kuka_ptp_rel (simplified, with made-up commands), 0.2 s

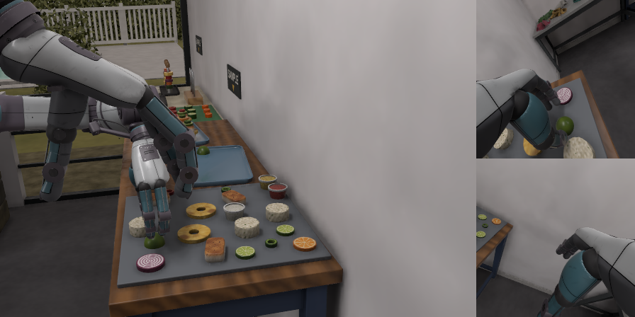R joints 115 73 -45 128 81 -98 49, 582 -329 312, 1 0 -100, 100 0 1, 119, tips 21 -14 152, 30 130 154, 6 130 155. L joints 99 54 -64 129 84 -67 1, 561 66 67, -1 0 -100, -33 94 0, 55, tips 21 -20 153, 34 -95 155, 9 -96 154. Torso joints 368. Camera 679 -805 496, 7 94 -33, 100 -9 -3

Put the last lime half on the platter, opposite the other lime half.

R: PTP_REL {A1 -0.02, A2 0.05, A3 0.01, A4 0.00, A5 0.02, A6 0.04, A7 -0.03}
L: PTP_REL {A1 -0.05, A2 -0.90, A3 0.43, A4 -2.27, A5 5.52, A6 -1.08, A7 -10.22}
